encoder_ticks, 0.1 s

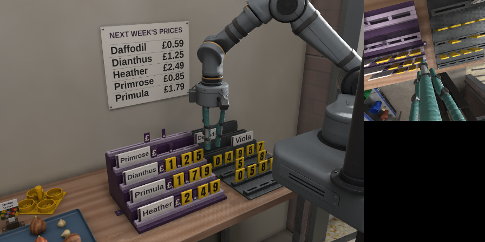R joints 59 -102 39 93 -15 56 -2, 439 142 172, 1 1 -100, 50 -86 0, 30. Torso joints 822. Base. Camera -351 717 623, 80 -48 -36, -52 -86 -2
2720,888,2487,3108,1879,2682,2024,30,822,0,0,2048

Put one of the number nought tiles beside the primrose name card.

2808,843,2497,3179,1907,2590,2007,30,823,0,0,2048
